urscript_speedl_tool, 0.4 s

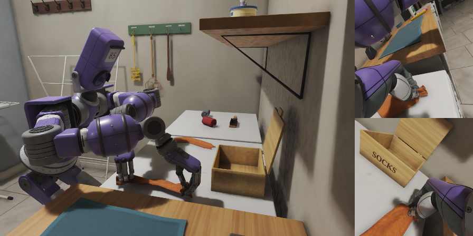R 30 399 623, 0 100 0, 98 0 -19, 0, tips 15 37 125, 21 51 126, 3 49 126, -13 47 122. L -191 400 689, 0 100 0, -19 0 98, 0, tips 15 -39 124, 21 -52 126, 4 -49 125, -13 -47 122. Base. Camera 435, 0 27 96, 100 1 0

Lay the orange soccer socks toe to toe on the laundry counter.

speedl(in_tool([0.123, -0.013, -0.130, 0.00, 0.00, 0.00]), a=5) # right
rq_move(255) # right
set_thumb([0.002, 0.003, -0.001]) # right
set_index([0.000, 0.000, 0.000]) # right
set_middle([0.000, 0.000, 0.000]) # right
set_ring([0.000, 0.000, 0.000]) # right
speedl(in_tool([-0.032, 0.116, -0.131, 0.00, 0.00, 0.00]), a=5) # left
rq_move(255) # left
set_thumb([0.000, -0.003, 0.001]) # left
set_index([-0.003, 0.001, -0.002]) # left
set_middle([0.000, 0.003, -0.001]) # left
set_ring([0.000, 0.000, 0.000]) # left
set_base([0.000, 0.000, 0.000])
